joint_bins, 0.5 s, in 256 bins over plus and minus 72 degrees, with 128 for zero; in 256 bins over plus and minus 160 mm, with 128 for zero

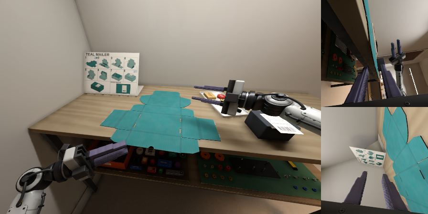R joints 81 50 -81 88 -24 28 43, 624 -67 148, 43 89 -12, -43 9 -90, 39. L joints -19 12 30 123 -76 74 -158, 389 204 -1, 58 -81 0, 0 0 100, 32. Torso joints 197. Base. Head 10 34. Camera 157 16 365, 82 15 -55, 18 -98 0

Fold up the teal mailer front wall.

128 128 128 128 128 128 128 77 135 126 118 127 118 124 131 52 128 128 128 128 128 128
